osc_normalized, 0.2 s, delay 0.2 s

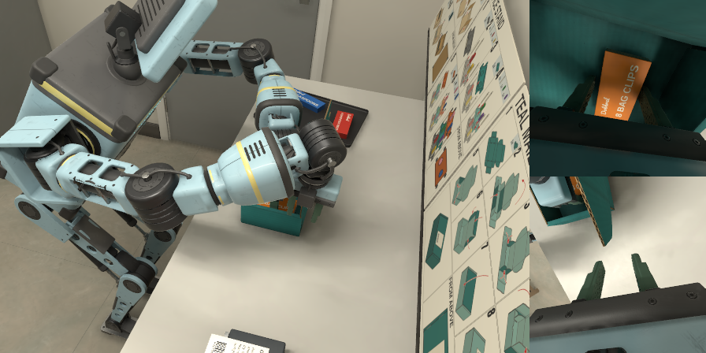R 636 -206 183, -9 11 -99, 100 -2 -9, 42. L 550 -41 15, -1 0 -100, -1 -100 0, 67. Base. Camera 702 -869 893, -17 71 -68, 96 26 4

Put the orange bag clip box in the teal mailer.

[0.000, 0.000, 0.000, 0.000, 0.000, 0.000, 0.24, 0.000, 0.000, 0.136, 0.000, 0.000, 0.000, -0.21, 0.000, 0.000, 0.000]
